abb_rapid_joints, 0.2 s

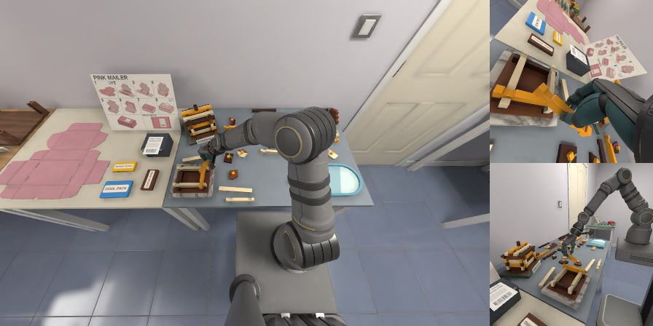R joints -13 31 27 111 14 7 -39, 410 325 122, 0 0 -100, 53 85 0, 10, tips 13 27 104, 18 49 106, 4 50 105. Torso joints 587. Base. Head 0 58. Camera 9 159 744, 53 0 -85, 0 -100 0
MoveAbsJ [-13.2,30.6,26.9,111.4,14.4,6.6,-39.4], vmax, fine, tool0;
g_MoveTo 9.9;
Set_thumb [12.6,27.3,104.3];
Set_index [17.5,49.2,105.6];
Set_middle [3.6,50.3,105.2];
Set_torso [586.9];
Set_base [0.0,0.0,0.0];
Set_head [0.0,58.1];

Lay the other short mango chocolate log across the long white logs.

MoveAbsJ [-17.2,35.0,29.1,103.3,11.0,13.0,-42.3], vmax, fine, tool0;
g_MoveTo 0.0;
Set_thumb [13.5,37.1,102.1];
Set_index [17.8,43.6,103.9];
Set_middle [3.7,48.4,104.8];
Set_base [-0.1,0.0,0.0];
